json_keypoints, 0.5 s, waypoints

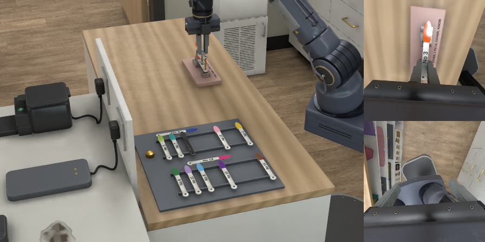R 251 -170 281, 0 0 -100, -31 -95 0, 110. L 566 204 102, 0 0 -100, -55 -84 0, 11. Base. Camera -666 1672 1000, 57 -63 -53, -75 -66 -2
{"right": {"points": [251.7, -170.2, 400.9, 271.2, -107.8, 281.1, 231.4, -231.6, 280.7]}, "left": {"points": [566.0, 203.8, 221.6, 557.5, 191.1, 101.6, 574.6, 217.2, 101.7]}, "base": [0.0, 0.0, 0.000]}

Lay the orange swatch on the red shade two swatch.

{"right": {"points": [251.7, -170.0, 400.9, 271.3, -107.8, 281.0, 231.4, -231.5, 280.8]}, "left": {"points": [566.2, 204.1, 180.3, 558.3, 192.7, 60.3, 573.7, 216.3, 60.4]}}
